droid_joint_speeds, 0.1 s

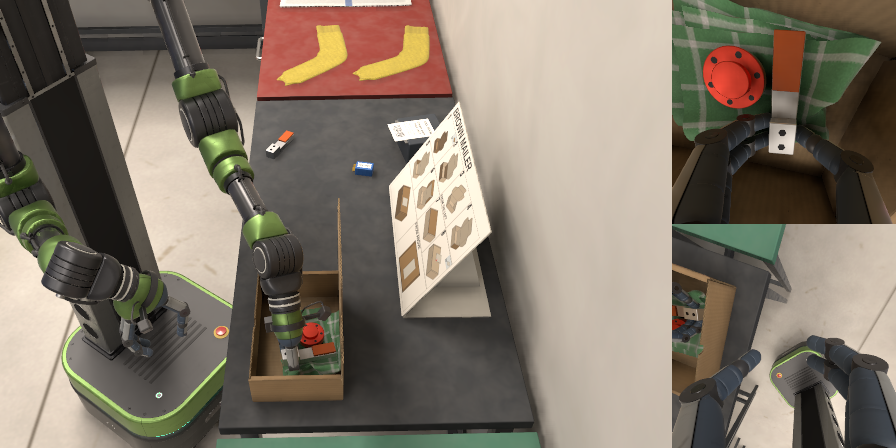R joints 18 -4 117 44 -93 110, 481 -254 152, 17 4 -98, -49 -87 -12, 50, tips 0 -34 146, 12 33 147, -12 32 146. L joints -27 34 46 15 -42 156, 642 -90 26, 0 0 -100, 73 -69 0, 20, tips 0 17 144, 12 -20 146, -12 -19 146. Torso joints 697. Base. Camera 1150 -641 1151, -41 57 -71, 82 57 -1

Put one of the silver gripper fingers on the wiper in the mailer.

[0.00, 0.00, 0.00, 0.00, 0.00, 0.00, 0.60, 0.000, 0.000, 0.000, 0.000, 0.000, 0.000, 0.000, 0.000, 0.000, 0.00, 0.00, 0.00, 0.00, 0.00, 0.00, 0.86, 0.000, 0.140, 0.040, 0.000, -0.110, 0.020, 0.000, -0.110, 0.020, 0.000, 0.000, 0.000, 0.00]
